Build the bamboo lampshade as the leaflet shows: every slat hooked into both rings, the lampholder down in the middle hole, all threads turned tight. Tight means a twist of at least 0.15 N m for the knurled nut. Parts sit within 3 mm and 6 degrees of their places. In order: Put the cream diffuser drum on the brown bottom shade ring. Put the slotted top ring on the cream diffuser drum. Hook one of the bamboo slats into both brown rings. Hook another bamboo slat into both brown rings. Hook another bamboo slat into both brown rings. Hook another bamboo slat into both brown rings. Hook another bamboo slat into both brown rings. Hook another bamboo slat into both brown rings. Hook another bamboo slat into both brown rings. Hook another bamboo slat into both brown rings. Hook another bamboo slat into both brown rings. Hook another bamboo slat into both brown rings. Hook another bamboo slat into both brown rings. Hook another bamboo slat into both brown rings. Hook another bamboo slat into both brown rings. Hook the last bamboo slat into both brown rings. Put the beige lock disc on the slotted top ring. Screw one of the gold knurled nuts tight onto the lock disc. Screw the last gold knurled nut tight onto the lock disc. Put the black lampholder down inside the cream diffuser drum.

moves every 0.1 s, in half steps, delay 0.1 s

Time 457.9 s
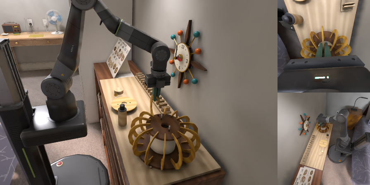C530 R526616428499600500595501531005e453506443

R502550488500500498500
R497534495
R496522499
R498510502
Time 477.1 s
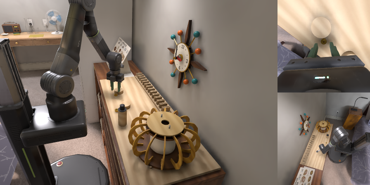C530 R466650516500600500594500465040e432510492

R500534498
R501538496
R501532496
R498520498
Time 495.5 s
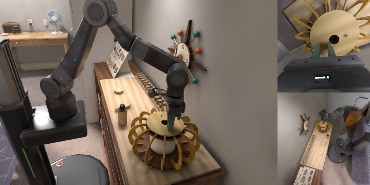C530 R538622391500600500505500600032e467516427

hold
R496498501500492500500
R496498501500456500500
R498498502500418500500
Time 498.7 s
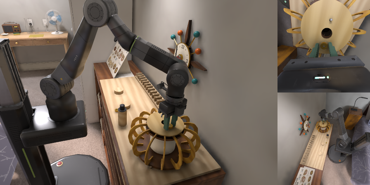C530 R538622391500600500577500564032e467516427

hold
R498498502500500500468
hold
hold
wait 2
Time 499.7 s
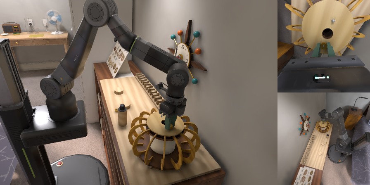C530 R538622391500600500575500566022e467516427

R496498501500602500500
R496498501500606500500
R496498501500606500500
R496498501500606500500
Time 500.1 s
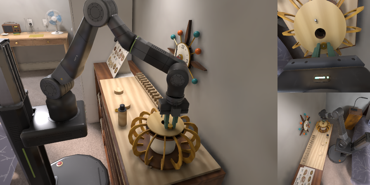C530 R538622391500600500600500493022e466516427

R496498501500606500500
R496498501500606500500
R496498501500606500500
R496498501500606500500
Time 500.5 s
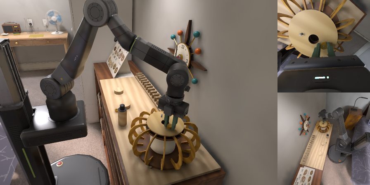C530 R538622391500600500573500431022e466516427

R496498501500606500500
R496498501500606500500
R496498501500606500500
R496498501500606500500
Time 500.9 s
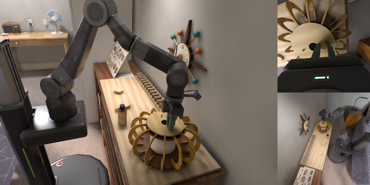C530 R538622391500600500503500400022e466516427

R496498501500606500500
R496498501500606500500
R496498501500606500500
R496498501500604500500
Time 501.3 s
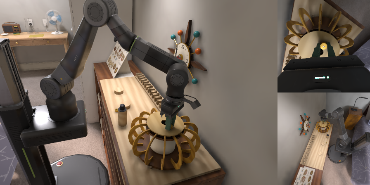C530 R538622391500600500424500435022e466516427

R496498501500604500500
R496498501502606500500
R496498501502606500500
R496498501500606500500
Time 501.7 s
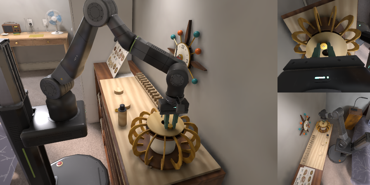C530 R538622391500600500400500497022e466516427

R496498501500606500500
R496498501500606500500
R496498501500606500500
R496498501500606500500
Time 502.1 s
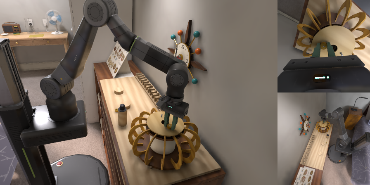C530 R538622391500600500435500576022e466516427

R498498502500606500500
R498498502500598500500
R498498502500562500500
hold
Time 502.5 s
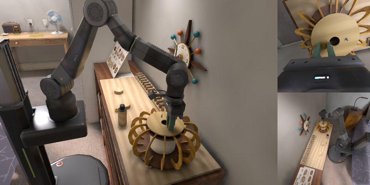C530 R538622391500600500496500600022e466516427

hold
hold
R496498501500500500510
hold
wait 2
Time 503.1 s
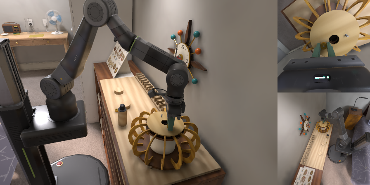C530 R538622391500600500506500600022e466516427

hold
hold
R500498502500476500500
R498498502500434500500
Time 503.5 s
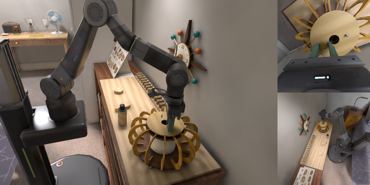C530 R538622391500600500499500600032e467516427

R498498502500406500500
R498498502500398500500
R498498502500396500500
R498498502500396500500
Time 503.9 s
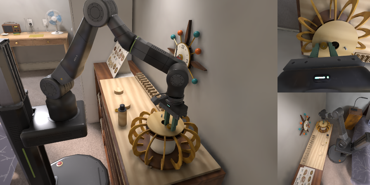C530 R538622391500600500439500579032e467516427

R496498501500396500500
R496498501500396500500
R498498502500396500500
R498498502500396500500
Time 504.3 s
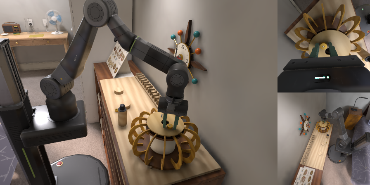C530 R538622391500600500401500513032e467516427

R498498502500396500500
R498498502500396500500
R498496502500396500500
R498498502500396500500
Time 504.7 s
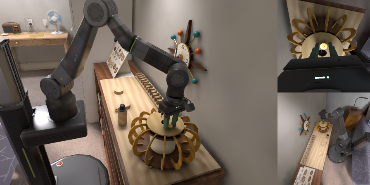C530 R538622391500600500420500439032e467516427

R498498502500394500500
R496498501500394500500
R496498501500396500500
R498498502500396500500
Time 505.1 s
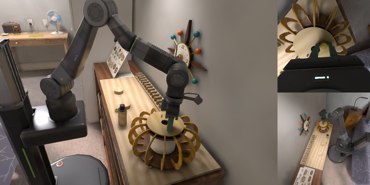C530 R538622391500600500487500401032e467516427

R498498502500396500500
R498498502500396500500
R498498502500396500500
R498498502500396500500
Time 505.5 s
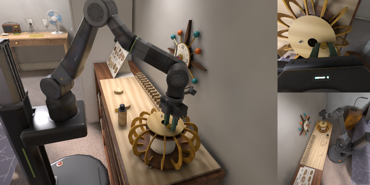C530 R538622391500600500561500421032e467516427

R496498501500396498500
R496496501500396498500
R498496502500396500500
R498498502500396500500
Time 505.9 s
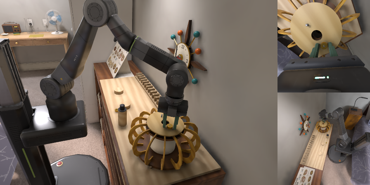C530 R538622391500600500600500497032e467516427

R498500502500396500500
R498498502500396500500
R498498502500418498500
R498498502500460498500
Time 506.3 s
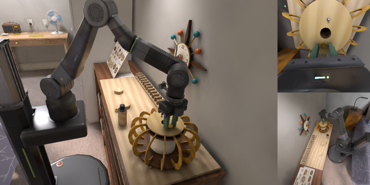C530 R538622391500600500581500559032e467516427

hold
hold
R498498502500500500468
hold
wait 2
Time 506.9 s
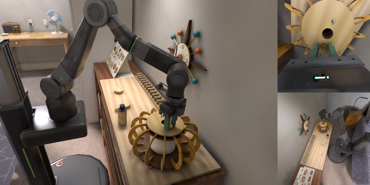C530 R538622391500600501574500567032e467516426

hold
hold
R496498501498524500500
R496498501498566500500
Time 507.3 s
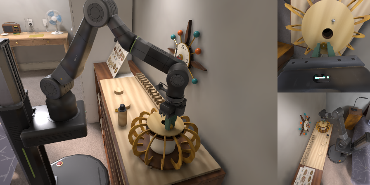C530 R538622391500600501574500567022e467516426

R496498501500594500500
R496498501500604500500
R496498501500604500500
R496498501500604500500
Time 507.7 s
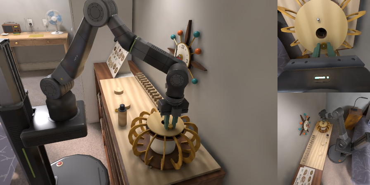C530 R538622391500600500599500512022e467516427

R496498501500604500500
R496498501500604500500
R496498501500606500500
R498498502500606500500
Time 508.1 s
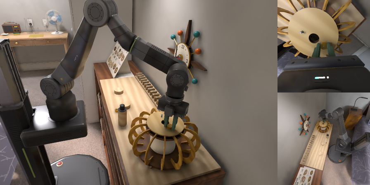C530 R538622391500600500579500438022e467516427

R498498502500604500500
R496498501500604500500
R496498501500604500500
R496498501500604500500
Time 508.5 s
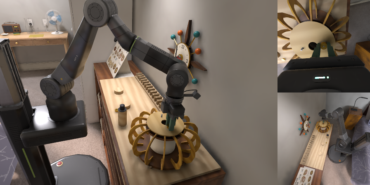C530 R538622391500600500512500401022e467516427

R496498501500604500500
R496498501500604500500
R496498501500604500500
R496498501500606500500
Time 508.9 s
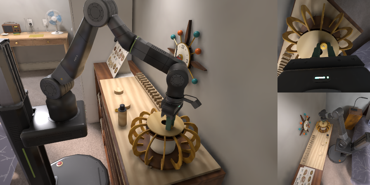C530 R538622391500600500438500421022e467516427

R496498501500606500500
R496498501500604500500
R496498501500604500500
R496498501500604500500
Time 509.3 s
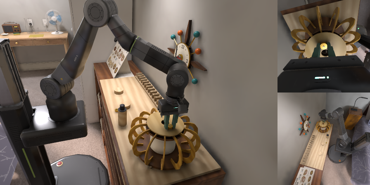C530 R538622391500600500401500488022e467516427

R496498501500604500500
R496498501500604500500
R496498501500604500500
R496498501500604500500
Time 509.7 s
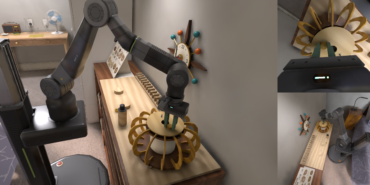C530 R538622391500600500421500562022e467516427

R496498501500606500500
R496498501500606500500
R496498501500580500500
R496498501500538500500
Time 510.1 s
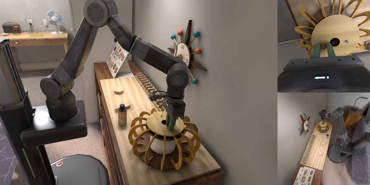C530 R538622391500600500496500600022e467516427

R496498501500510500500
hold
hold
R496498501500500500510
hold
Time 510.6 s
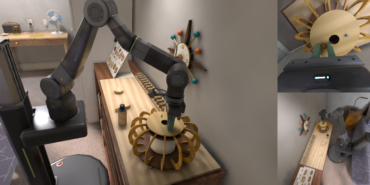C530 R538622391500600500506500600022e467516427

hold
hold
R500498502500476500500
R500498502500434500500
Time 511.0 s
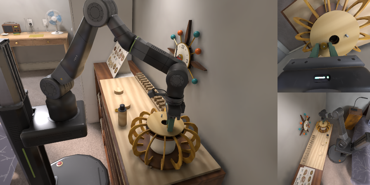C530 R538622391500600500504500600032e467516427

R498498502500404500500
R496498501500396500500
R498498502500396498500
R498498502500396498500
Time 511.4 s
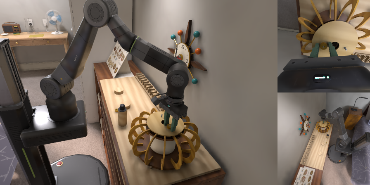C530 R538622391500600500432500573032e467516427

R498498502500396500500
R498498502500396500500
R498498502500396500500
R496498501500396500500
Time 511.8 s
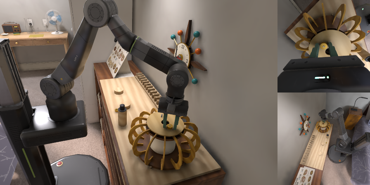C530 R538622391500600500401500513032e467516427

R496498501500396500500
R498498502500396500500
R498498502500396500500
R498498502500396500500
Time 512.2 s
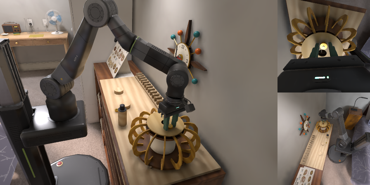C530 R538622391500600500421500439032e467516427

R498498502500396498500
R498498502500396498500
R496496501500396500500
R496496501500396500500
